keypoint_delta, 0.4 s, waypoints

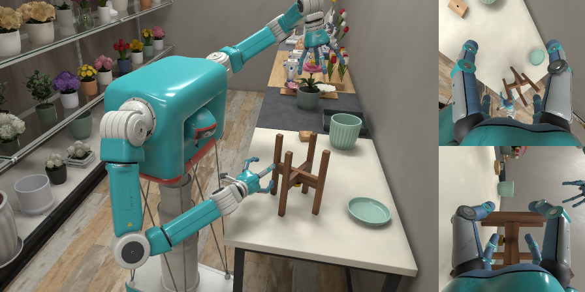R 157 646 1002, 63 0 78, 54 -72 -44, 75, tips 0 -44 123, 44 0 123, 0 44 123, -44 0 123. L 358 348 1218, 28 95 -11, 96 -29 -6, 126, tips 0 73 123, 73 0 123, 0 -73 123, -72 0 124. Base. Camera 763, 1 48 88, 100 -1 0

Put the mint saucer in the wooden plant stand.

R445499475500497500496504505t500499499i501500500m500500500r500500500 L500500500t500500500i500500500m500501500r500500500 B500500500
